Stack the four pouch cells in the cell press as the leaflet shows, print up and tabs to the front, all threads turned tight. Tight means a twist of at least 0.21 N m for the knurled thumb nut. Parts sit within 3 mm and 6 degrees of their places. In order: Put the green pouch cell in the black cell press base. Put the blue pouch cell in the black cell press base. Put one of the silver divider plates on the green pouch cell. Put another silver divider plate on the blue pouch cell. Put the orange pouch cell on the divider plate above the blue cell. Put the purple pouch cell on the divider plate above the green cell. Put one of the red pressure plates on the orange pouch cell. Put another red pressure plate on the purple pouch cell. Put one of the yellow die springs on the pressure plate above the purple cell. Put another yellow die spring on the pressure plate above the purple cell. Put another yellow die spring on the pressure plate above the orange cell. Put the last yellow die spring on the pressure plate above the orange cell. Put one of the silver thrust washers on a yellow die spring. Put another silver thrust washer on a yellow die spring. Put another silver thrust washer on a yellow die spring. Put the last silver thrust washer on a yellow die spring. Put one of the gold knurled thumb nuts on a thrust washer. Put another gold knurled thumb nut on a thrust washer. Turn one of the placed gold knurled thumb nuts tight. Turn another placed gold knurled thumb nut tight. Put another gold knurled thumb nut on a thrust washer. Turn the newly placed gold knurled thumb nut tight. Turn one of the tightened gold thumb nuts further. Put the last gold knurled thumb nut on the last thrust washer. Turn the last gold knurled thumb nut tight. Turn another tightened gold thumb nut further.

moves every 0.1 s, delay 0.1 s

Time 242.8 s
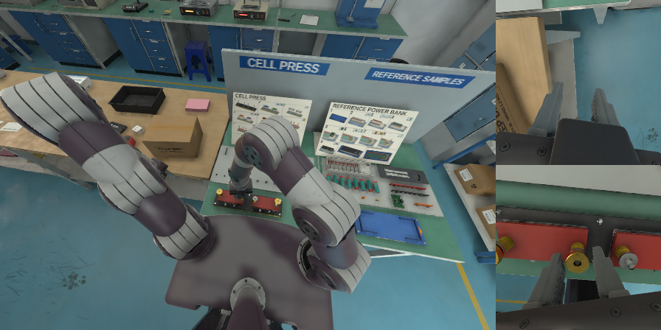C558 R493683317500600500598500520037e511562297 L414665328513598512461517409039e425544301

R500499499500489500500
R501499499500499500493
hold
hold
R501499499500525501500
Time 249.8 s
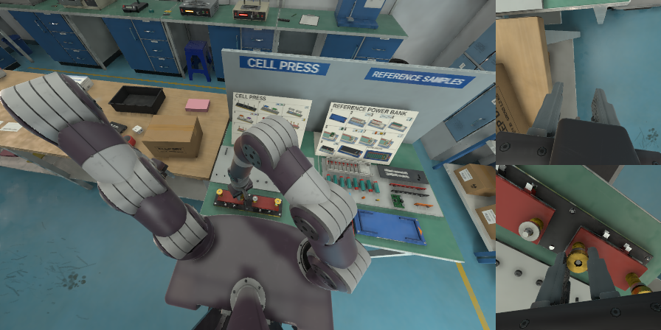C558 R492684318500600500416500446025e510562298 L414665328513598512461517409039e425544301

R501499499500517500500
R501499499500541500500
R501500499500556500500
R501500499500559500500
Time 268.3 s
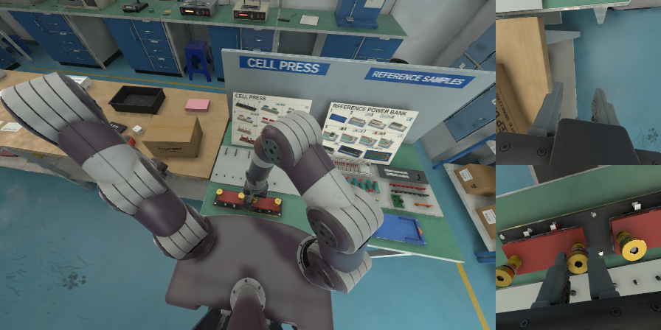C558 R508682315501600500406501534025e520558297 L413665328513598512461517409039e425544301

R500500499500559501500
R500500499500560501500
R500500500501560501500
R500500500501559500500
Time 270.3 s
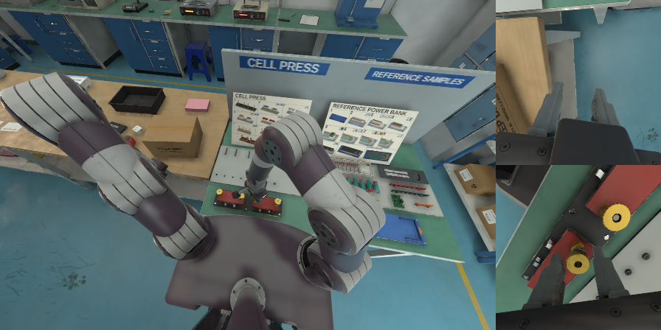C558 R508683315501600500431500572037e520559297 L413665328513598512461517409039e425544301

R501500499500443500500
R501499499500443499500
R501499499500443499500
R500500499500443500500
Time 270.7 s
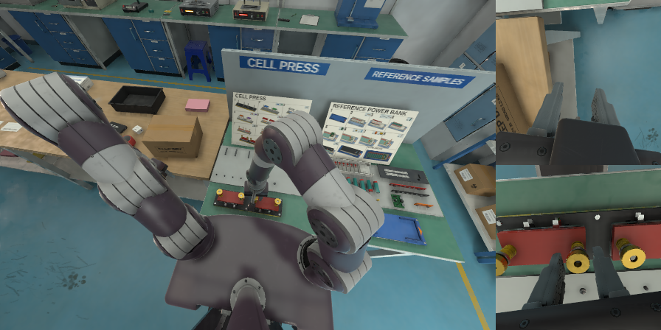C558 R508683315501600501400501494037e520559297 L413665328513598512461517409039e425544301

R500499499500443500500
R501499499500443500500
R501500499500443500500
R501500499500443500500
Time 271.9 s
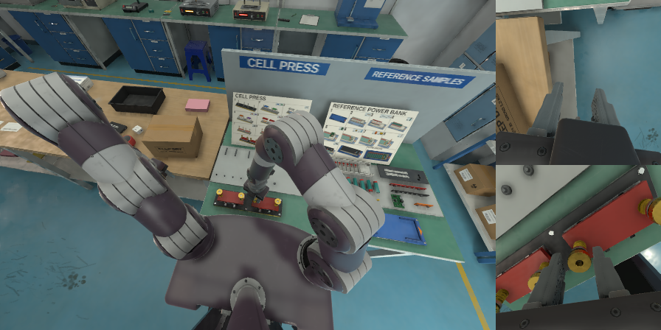C558 R508682315499600499589500454037e521559298 L413665328513598512461517409039e425544301

R501499499501447500484
R501499499500467500500
R501499499500489500500
R500499500500499500493
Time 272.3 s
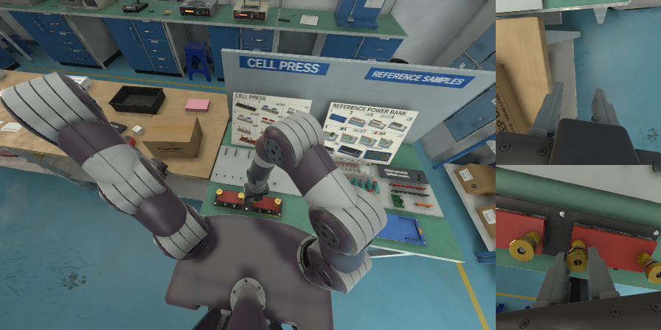C558 R508683314500600499597500523025e521559297 L413665328513598512461517409039e425544301

hold
hold
R500499500501525501500
R500499500501550501500
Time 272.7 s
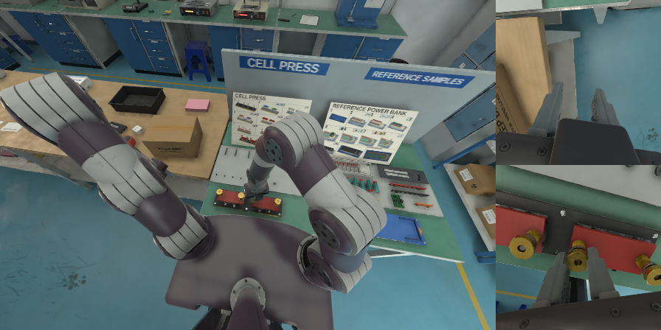C558 R508683314500600499597500525025e521559297 L413665328513598512461517409039e425544301

R500499500500559501500
R500499500500559501500
R501499500500559500500
R501499500500559500500
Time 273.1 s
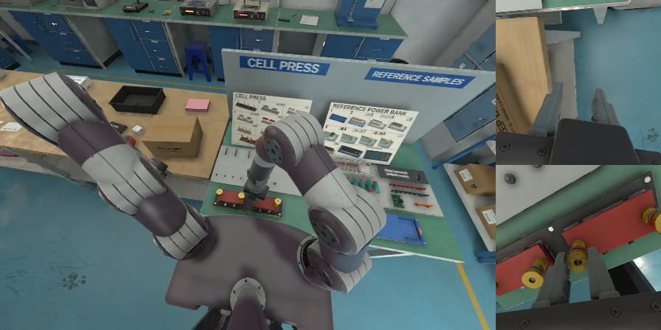C558 R508683314499600499584500446025e521559297 L414665328513598512461517409039e425544301

R502499500500559500500
R502499499500559500500e497498503 Le499500500
R502499499500559500500
R503499498500559500500
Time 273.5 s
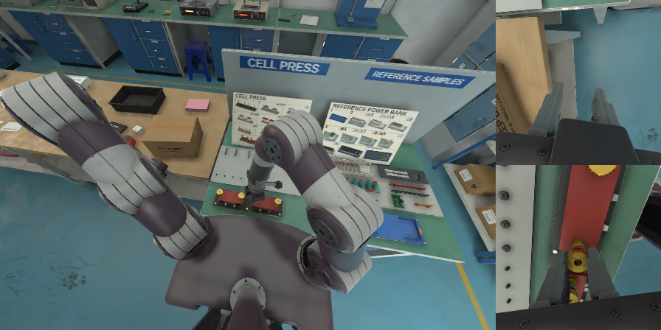C558 R508683315499600500511500401025e520559298 L414665328513598512461517409039e426544301

R503499498500559500500
R503500497500559500500
R502500497500559500500
R502500496500559500500
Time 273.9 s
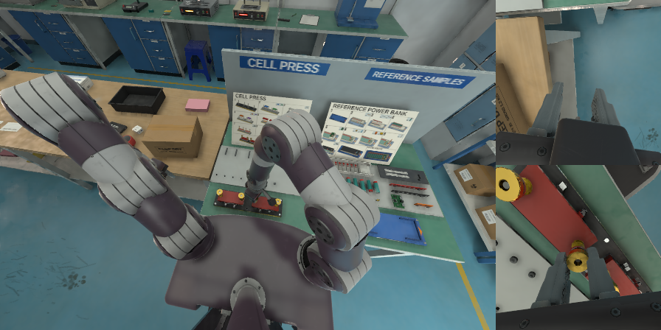C558 R508683315500600501429501430025e520558298 L414665328513598512461517409039e426544301

R502500496500559500500
R501500496500559500500
R501500496500559500500
R500500496500559501500
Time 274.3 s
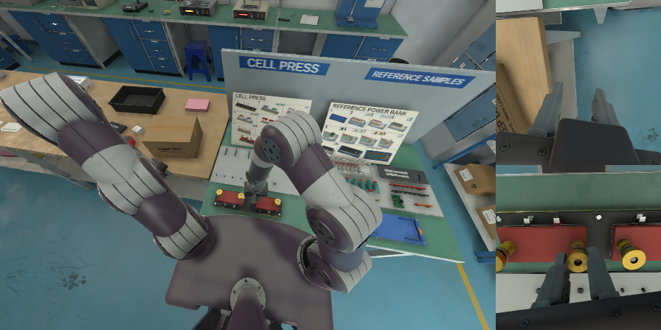C558 R508683315501600501401501512025e520559297 L413665328513598512461517409039e425544300

R500500496500560501500
R499500496500559501500
R499500496500559501500
R498500497500559501500
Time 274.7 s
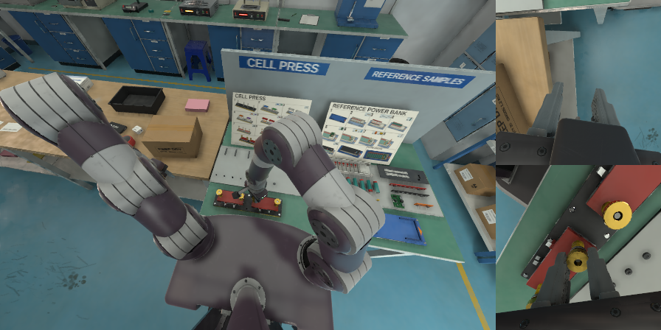C558 R508683315502600500448501585025e520559297 L413665328513598512461517409039e425544300

R498500497500559501500
R498500498500557501500
R498500498500548501500
R498499499501536501512
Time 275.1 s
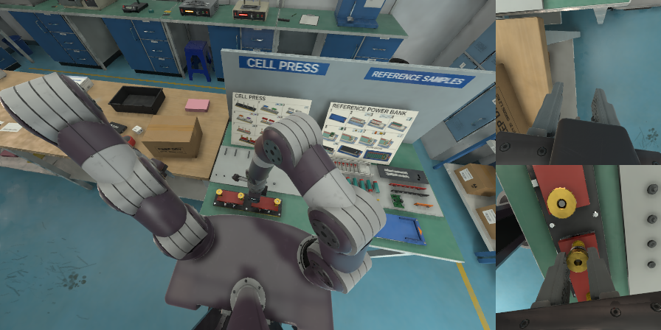C558 R508683314501600499533501595025e520559297 L413665328513598512461517409039e425544301

R498499499501520501500
R500500498500503501500
R502500498500477500500
R502499499500454500500
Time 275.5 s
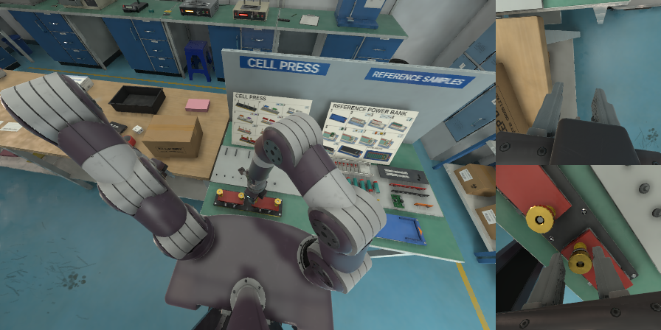C558 R508683315500600499561501579037e521559297 L413665328513598512461517409039e425544301

R501499499500444500500
R500499499500442500500
R500500499500442500500
R501500500500443500500
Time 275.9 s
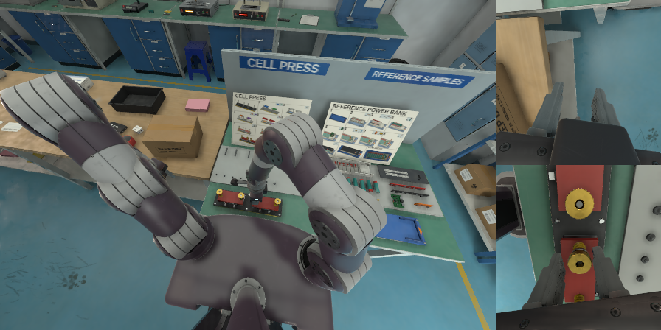C558 R508683314501600499488501599037e520559297 L413665328513598512461517409039e425544301

R501499499500443500500
R501499499500444500500
R501499499500443500500
R501500499500443500500
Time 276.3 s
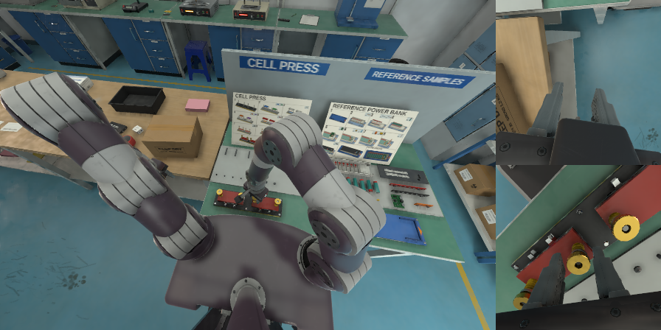C558 R508683315501600500417501556037e520559297 L413665328513598512461517409039e425544301

R501500499500443500500
R501499500500443500500
R501499500500443500500
R501500499500443500500e497499503
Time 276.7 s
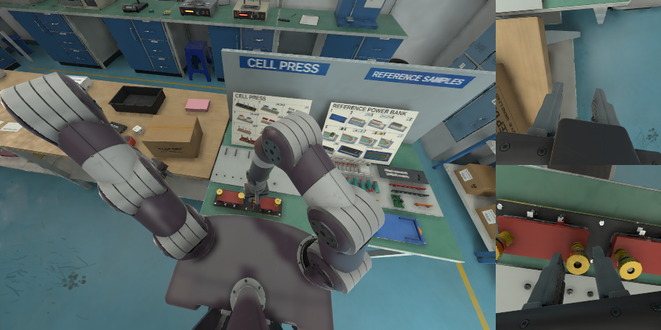C558 R508683315500600501404500472037e520559297 L413665328513598512461517409039e425544301

R501500499501443500500
R500499499501443500500
R500499499500443499500
R501499499500443500500
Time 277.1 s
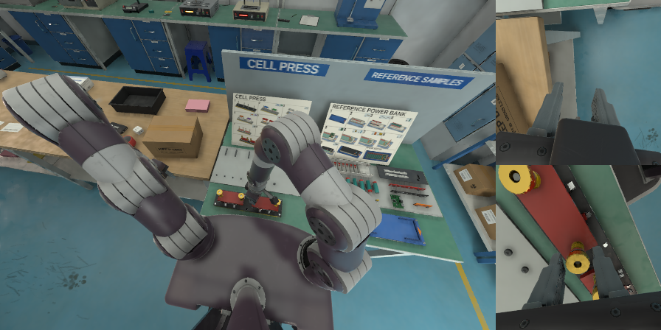C558 R508684315499600501459500409037e520560298 L413666328513598512461517409039e425544301

R501499499500443500500
R501499499501443500500
R501500499501443500500
R501500499500443500500
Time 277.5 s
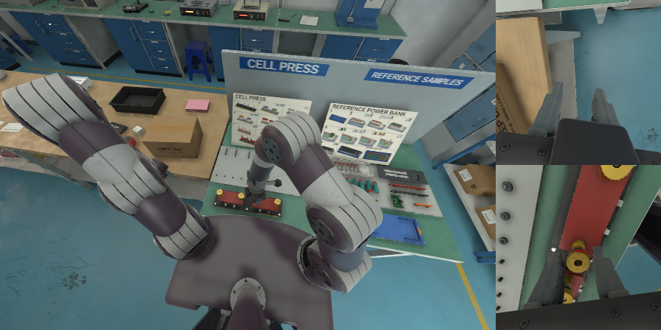C558 R508684315499600500543501410037e520560298 L413666328513598512461517409039e425544301

R501499499500443500500
R500499499500443500500
R501499498500443500500
R501499498500447500484
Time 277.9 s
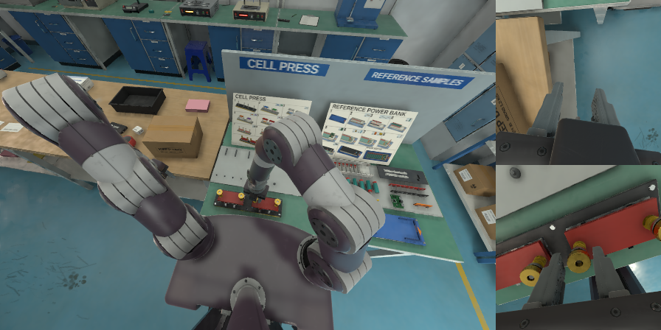C558 R508684315499600499597500475037e520560298 L413666328513598512461517409039e425544301

R501499499501467500500
hold
hold
hold
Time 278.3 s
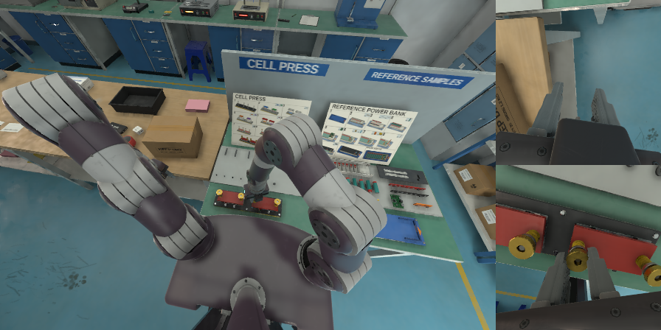C558 R508684314500600499597500525025e520560297 L413666328513598512461517409039e424544302

R499499500500501501493
R499499500500500501504
hold
hold
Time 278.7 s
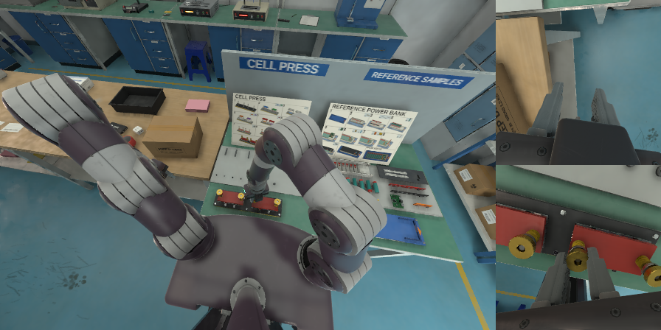C558 R508684314500600499597500526025e520560297 L413666328513598512461517409039e424544302

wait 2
R499499501500526501500
R499499501500551501500
R499499501500560501500
R500499501500560500500
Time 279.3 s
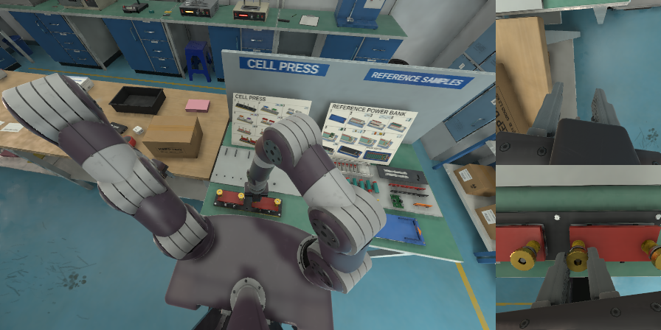C558 R508684314500600499599500489025e521560298 L413666328513598513461517409039e425544302

R500499501501560500500
R501499501501561500500
R501499500500560501500
R502499500500560501500
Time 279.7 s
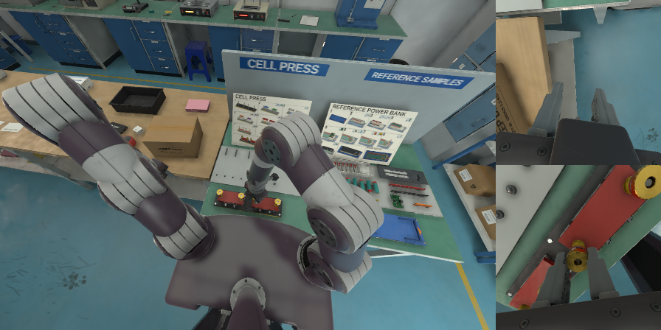C558 R508684314499600500553500415025e520560298 L414666328513598512461517409039e425544301

R502499500500560500500
R502500499500560500500
R502500499500560500500
R502500498500559500500
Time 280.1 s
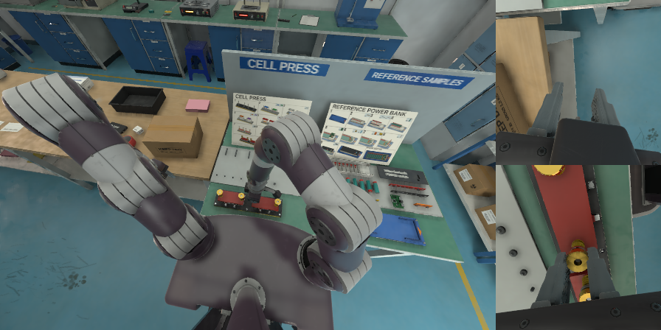C558 R508684315499600501466500406025e520560298 L414666328513598512461517409039e425544301

R502500497500559500500
R502500497500559500500
R502500497500560500500
R501500496500560500500
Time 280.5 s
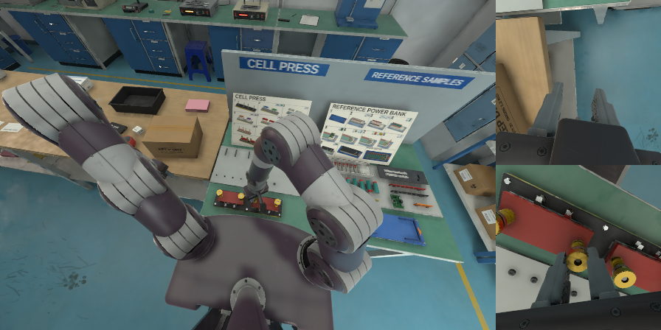C558 R508684315500600501406501467025e520560297 L413666328513598512461517409039e425544301

R501500496500559500500
R500500496500558501500
R500500496500559501500
R499500496500559501500
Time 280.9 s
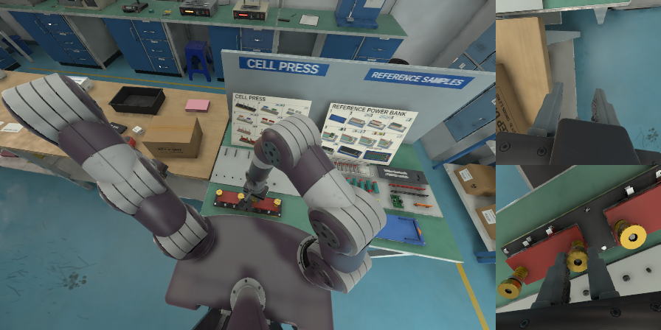C558 R508684315501600501416501554025e520560297 L413666328513598512461517409039e424544301

R499500496500560501500
R498500497500560501500
R498500497500559501500e498499503 Le500500499
R498500498500557501500
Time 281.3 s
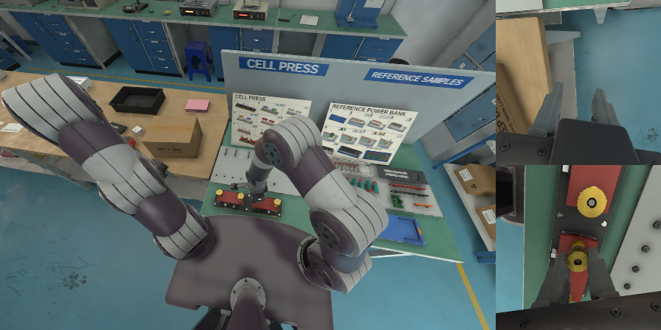C558 R509684315502600499490501599025e520561297 L413666328513598512461517409039e424544301

R498499498500548501500
R498499499501536501512
R498499499501520501500
hold
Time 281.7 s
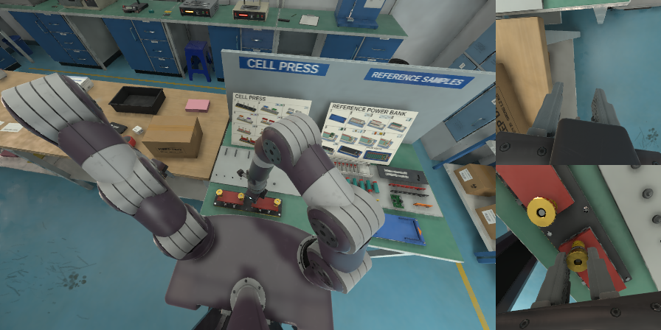C558 R509684314501600499558500581028e520560298 L413666328513598512461517409039e424544301

hold
R501500499500496500500
R501500499500476500500
R501499499500454500500
